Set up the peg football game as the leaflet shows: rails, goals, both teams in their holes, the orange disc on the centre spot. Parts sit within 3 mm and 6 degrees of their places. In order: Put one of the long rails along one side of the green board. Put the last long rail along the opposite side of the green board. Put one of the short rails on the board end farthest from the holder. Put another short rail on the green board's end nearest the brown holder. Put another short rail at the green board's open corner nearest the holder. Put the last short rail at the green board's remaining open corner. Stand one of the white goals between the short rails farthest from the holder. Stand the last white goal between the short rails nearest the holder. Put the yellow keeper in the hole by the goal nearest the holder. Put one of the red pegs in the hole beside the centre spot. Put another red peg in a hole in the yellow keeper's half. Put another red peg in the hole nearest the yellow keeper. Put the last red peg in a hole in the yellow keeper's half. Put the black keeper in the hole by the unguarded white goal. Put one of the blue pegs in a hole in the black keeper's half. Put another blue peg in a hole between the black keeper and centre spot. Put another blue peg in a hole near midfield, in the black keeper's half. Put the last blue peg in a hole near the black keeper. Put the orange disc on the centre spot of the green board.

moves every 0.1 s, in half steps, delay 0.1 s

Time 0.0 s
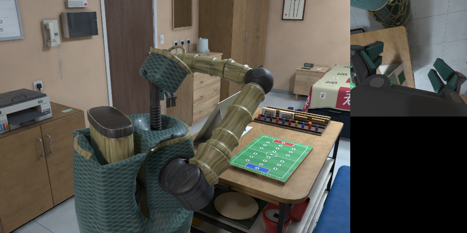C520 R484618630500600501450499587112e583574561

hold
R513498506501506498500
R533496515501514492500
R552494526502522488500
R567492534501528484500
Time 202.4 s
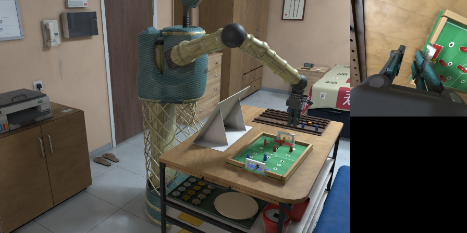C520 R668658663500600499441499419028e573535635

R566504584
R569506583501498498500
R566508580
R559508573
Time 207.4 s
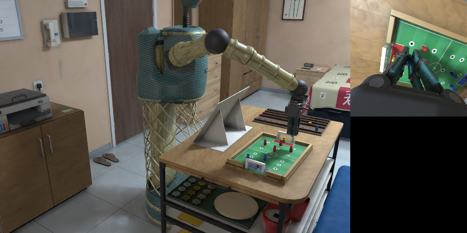C520 R648656620500600500441500420010e542541616

R440510405
R441514406
R445518409500502500500
R451524422
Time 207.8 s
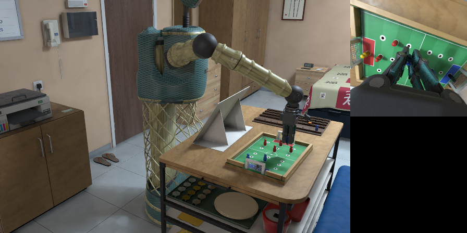C520 R635659599500600500440500420010e529545610

R457530434
R469536454497500501500
R481538470
R492532487
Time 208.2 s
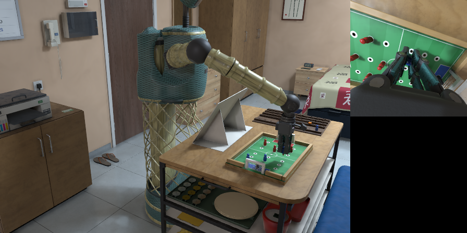C520 R628667588500600500440499420010e525550608

R499522497
R501510503
R501500503
hold
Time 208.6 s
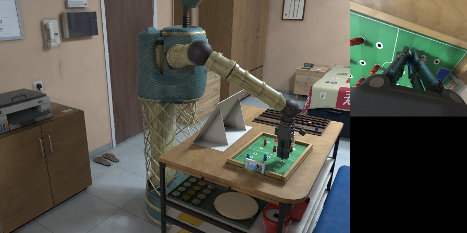C520 R627670587500600499440499420010e526552608

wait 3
R499500502
R499504502
R501506503
R502506501
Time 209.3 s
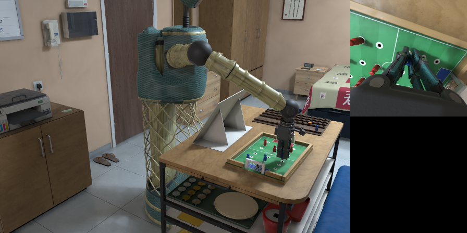C520 R627671587500600499440499420010e526552608

R502506501
R499508502
R499510502
R499510502
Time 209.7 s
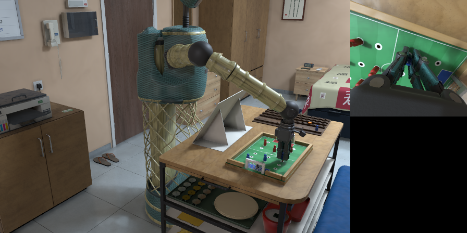C520 R628673587500600499440499420010e527553608

R499510502
R499508502
R500504500
hold
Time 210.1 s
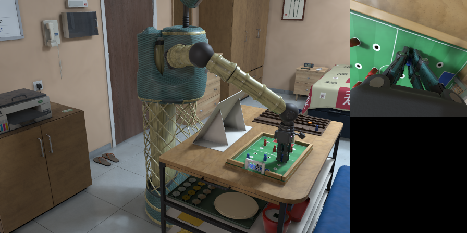C520 R627675587500600499440499420010e527554608

hold
R499500502500502500517
hold
hold
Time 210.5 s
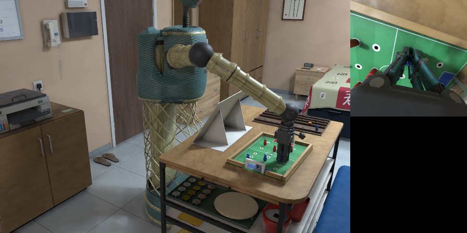C520 R627675587500600499439499421022e527554608

hold
hold
R502482501
R502456501
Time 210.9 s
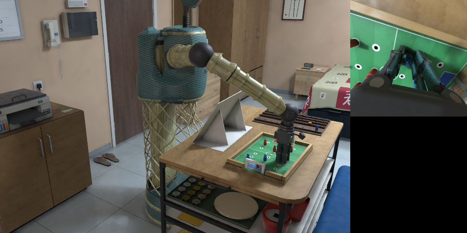C520 R628674587500600499439499421028e527553608

R510440514
R524436534500498500500
R546446556
R561460570
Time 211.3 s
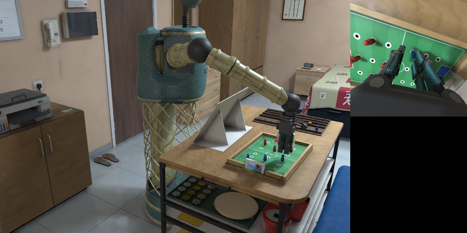C520 R633662593500600499440500420028e527547610

R569474581
R569482581
R571486584
R571490584
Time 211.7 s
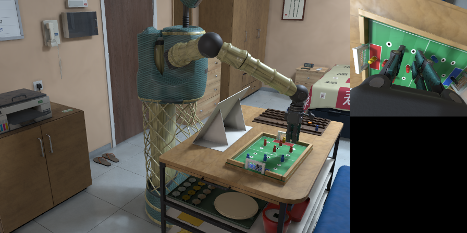C520 R648657611500600499440499420028e542543615

R571494584500498500500
R571496582
R571498584
R571500584
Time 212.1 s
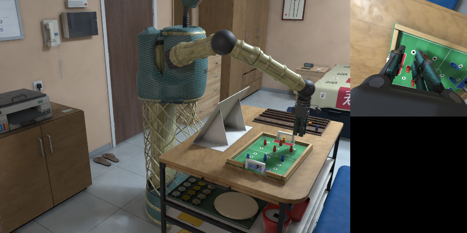C520 R663657629499600499440499420028e558541623

R571500582
R571502584501498498500
R571502584
R571502584
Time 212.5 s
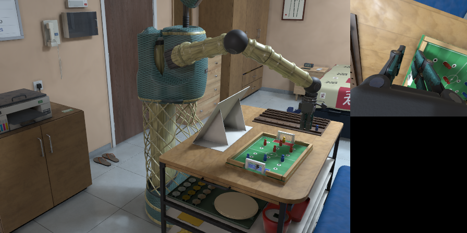C520 R679657647500600500441500419028e573542632

R571504584
R571504584
R569506581
R570504579498498499500
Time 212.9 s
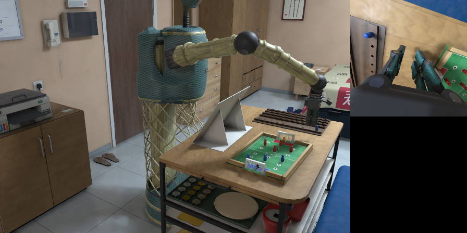C520 R694658665500600500441500419028e589546644

R564508577
R558510571
R550512557501500498500
R539512545
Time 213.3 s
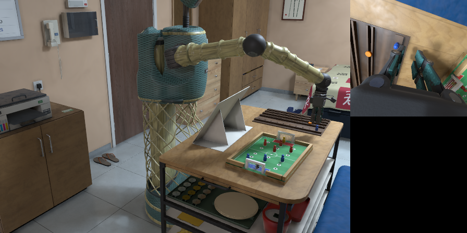C520 R707660680500600499442499419028e601551657

R526514530
R515518518
R506512506
R501506503
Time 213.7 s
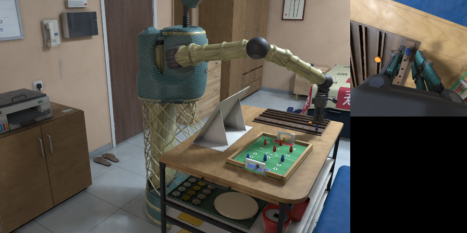C520 R711664684500600499442499419028e604554661

hold
hold
R500514500
R500530500
R500540500
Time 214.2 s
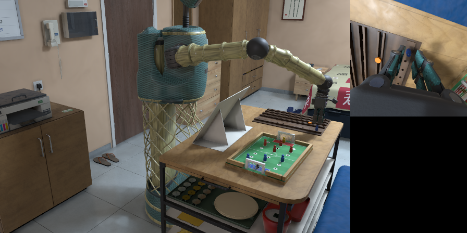C520 R711666684500600499442500419028e605556661

R501538498
R500532500e506514506
R497526501
R499514502
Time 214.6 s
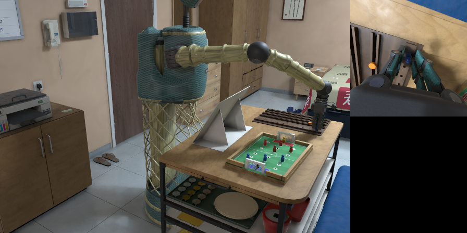C520 R711674684500600499442500419028e606560662

R500506500
hold
R500500500500500500472
hold
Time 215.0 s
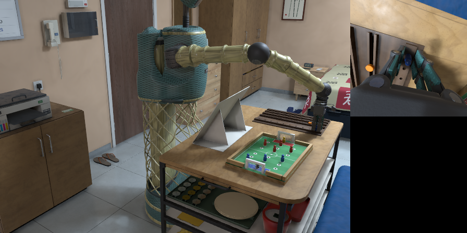C520 R711675684500600499442500419028e607561662

hold
hold
R499496502
R499480502
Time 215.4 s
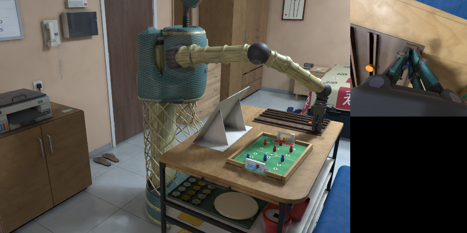C520 R711675684500600499442500419011e607561662

R499464497
R484458484
R467462466
R450466443
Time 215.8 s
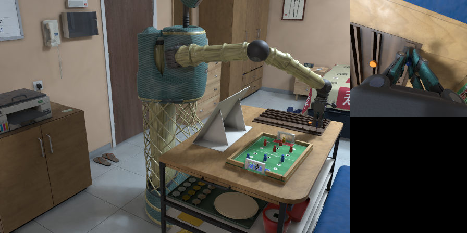C520 R709668682500600499442499419011e602554658

R438472428
R431480419
R427484416
R427488416
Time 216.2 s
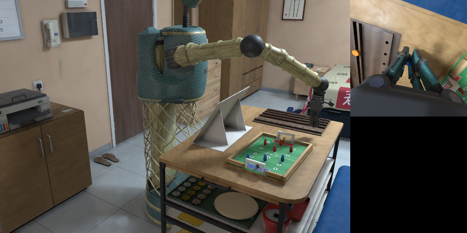C520 R695663666501600499442500419011e589548644

R427490418
R427492416499502502500
R427494416
R429492416
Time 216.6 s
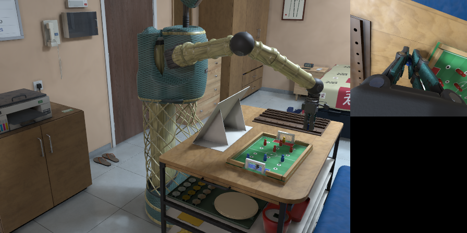C520 R680661647501600499441500419011e573544631

R426494415e426488456
R426496415
R427494416
R429494418500502500500
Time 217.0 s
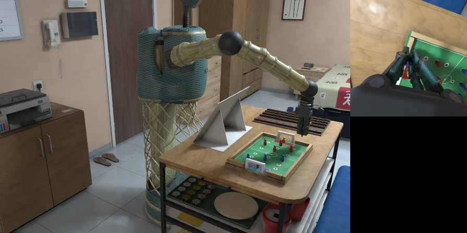C520 R664660629500600499441499419011e557543622

R429496416
R427498416
R427496416
R429498418
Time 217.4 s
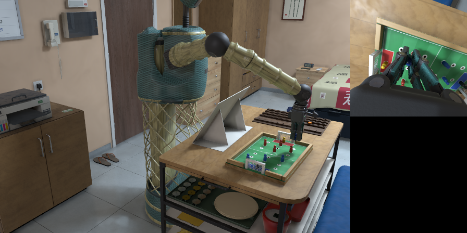C520 R648659610501600499440500420010e540544614

R429500418
R429500418
R429504418499502502500
R435508425
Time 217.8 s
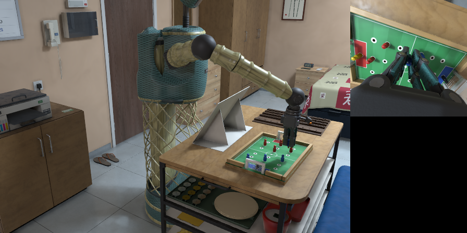C520 R632659592501600499440500420010e525547609

R441508431
R447510438
R453514446
R461520455
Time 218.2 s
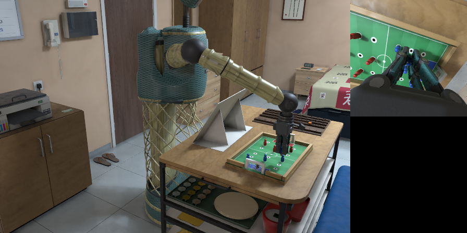C520 R620662577500600499440499420010e515551607

R469524466
R479528476
R487526487
R495522496
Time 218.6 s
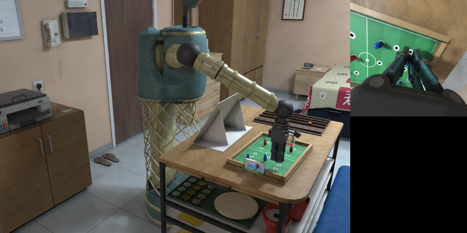C520 R614667570500600499440499420010e513554606

R500514500
R501506503
hold
hold
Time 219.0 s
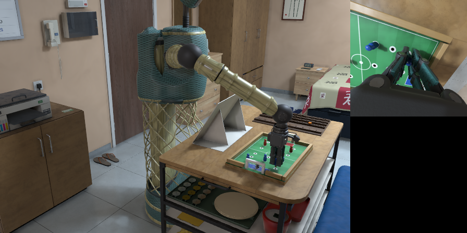C520 R614670569499600499440499420010e514555606

hold
R499500502
R499504502
R499506502
R500506500
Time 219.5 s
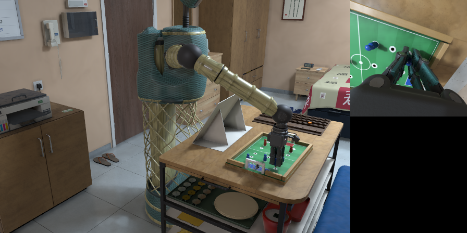C520 R613671569500600499440499420010e514555606

R500506500
R501508503
R501510503
R499510502
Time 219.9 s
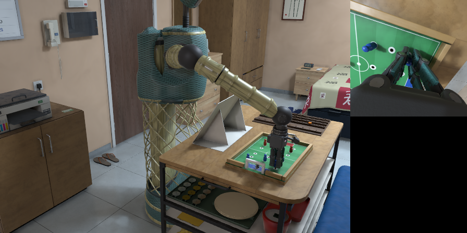C520 R614673569500600499440499420010e515556606

R499510502
R499508502
hold
R500500500
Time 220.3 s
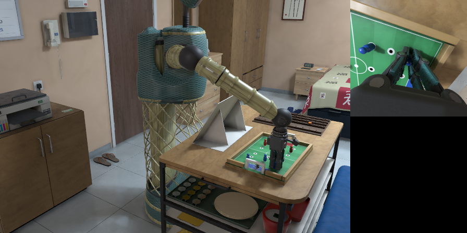C520 R614675569500600499440499420010e516557606

hold
hold
R499500502500502500517
hold
hold
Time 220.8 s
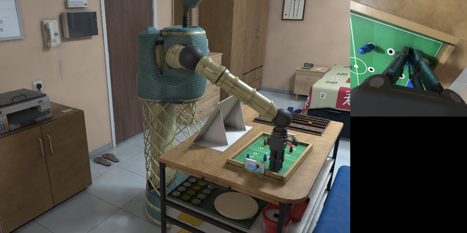C520 R613675569500600499439499421028e516557606

hold
R501492503
R501470503
R504446506500498500500
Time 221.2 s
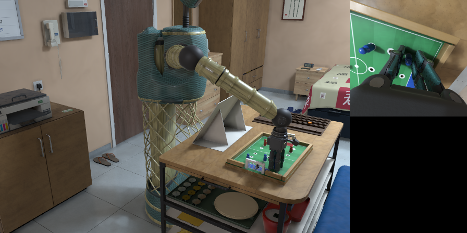C520 R614673569500600499439499421028e515556606

R515432524
R531434546500498500500
R547448567500496500500
R558464583500494500500
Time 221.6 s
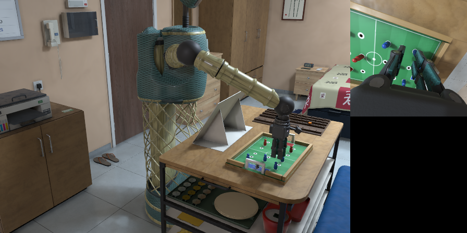C520 R619660578500600499441500420028e515549607

R562478591499494502500
R562486589500494500500
R562492589
R560494589502496501500
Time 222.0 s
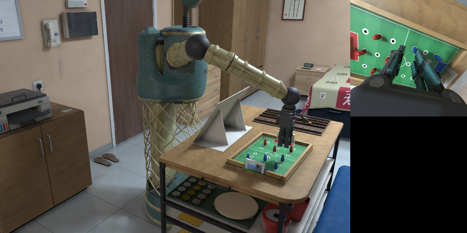C520 R633657597500600499444499417028e526544610

R560498590502494501500
R562500591500494500503
R560502589500494500500
R562502589501494498500
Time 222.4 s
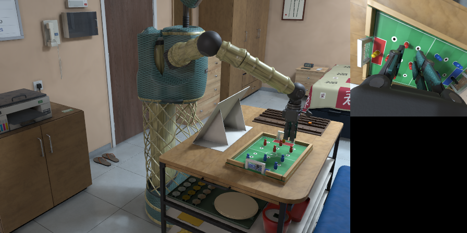C520 R646657616500600499447499415031e541541615

R560504589501496498500
R562504589500496500500
R562504589500494500500
R560504590500494500500
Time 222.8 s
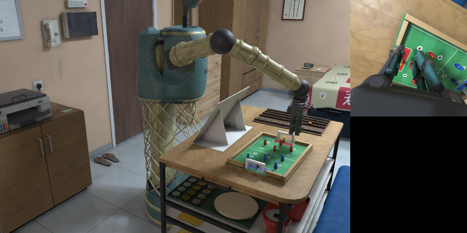C520 R660658636500600499451499413031e556540622

R560504589501494498500
R562504589501494498500
R560506589500496500500
R562504589500496500500
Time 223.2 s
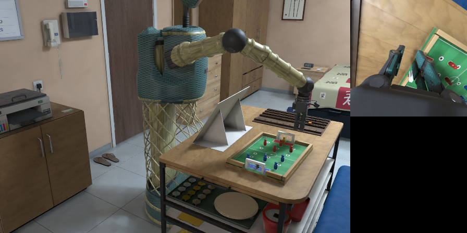C520 R673659655500600499454499411031e572541632

R562504591501494498500
R560506589501494498500
R560506589501494498500
R562508589501494498503
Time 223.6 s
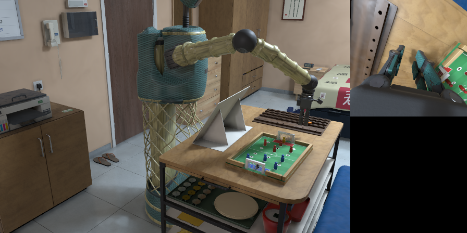C520 R686661674500600499458499409031e586543643

R562508589500494500500
R562510589500496500500
R560512589501496498500
R558512583501494498500
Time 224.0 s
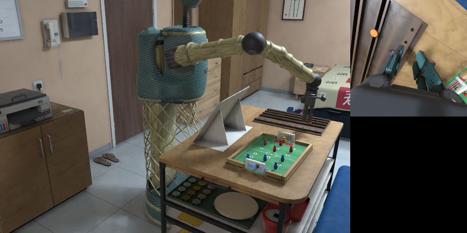C520 R700663693500600500461500408034e600548657

R552516575
R547516567501496498500
R536520555
R527520539499498497500
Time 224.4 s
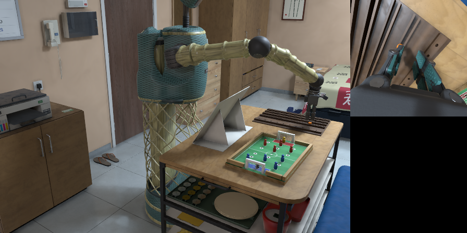C520 R710667708500600500464500407034e609555669

R515520524
R507518511500498500500
hold
R500504500
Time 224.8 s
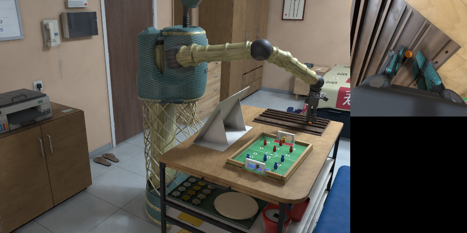C520 R712670711500600500465500406034e612558672

hold
hold
R500512500
R500522500
R500526500
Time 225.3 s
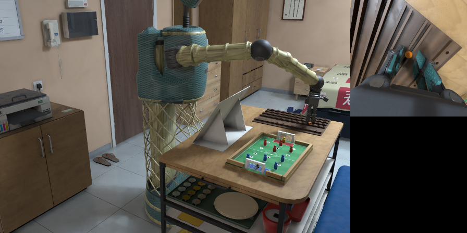C520 R712672711500600500465500406034e612560672

R500520500
R500512500
R500504500
hold
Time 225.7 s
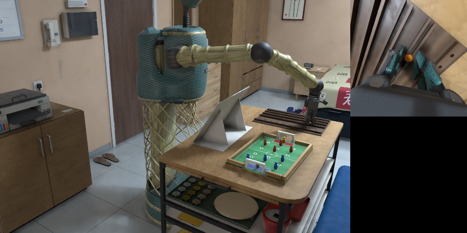C520 R712676711500600500465500406034e613562673

R499502502501500498466
hold
hold
R500500500
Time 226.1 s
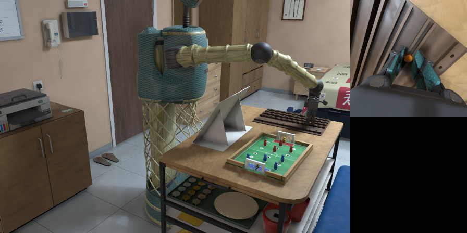C520 R712676711501600500465500406016e613562672

R498496499
R496484494
R487472487498496499500
R471468469500490500500e475462468
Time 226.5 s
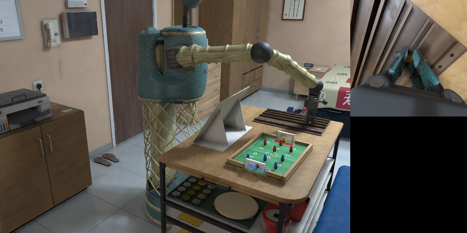C520 R711674710501600500465500406015e611559670

R454470450499486502500
R439474432501482503500
R433476424501480503500
R430480421501478503500
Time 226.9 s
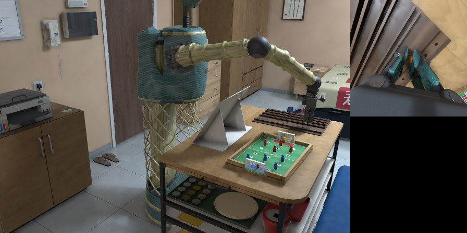C520 R701668699501600499477500403015e601551657

R429482423499478502500
R429484423500478500500
R428484420500478500500
R428488420499478502500
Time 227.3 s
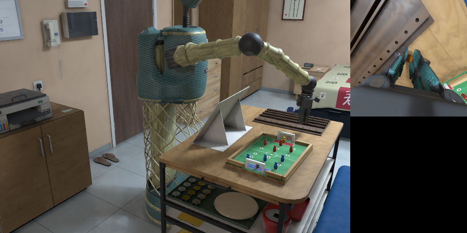C520 R686664682501600500493500400015e586546642

R428488420501478503500
R429488423501478503500
R430486421499478502500
R430488421499478502500
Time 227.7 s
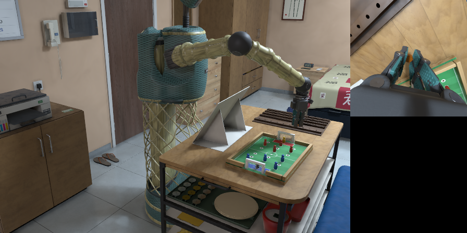C520 R671662664501600500510500400015e569544629

R430490421499478502500
R430488421500478500500
R430488421500478500500
R428488420499478502500
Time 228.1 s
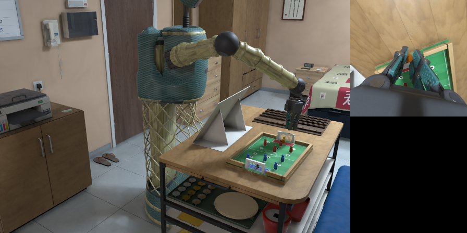C520 R655659647501600500526499403015e550544618

R430490421499478502500
R432490422499478502500
R432488422499478502500
R430488421500478500500
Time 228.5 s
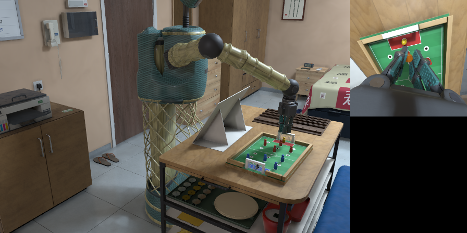C520 R640657629500600500542500409015e531545611

R432490422500478500500
R433504424499478502500
R441520431499480502500
R456542451498486499500
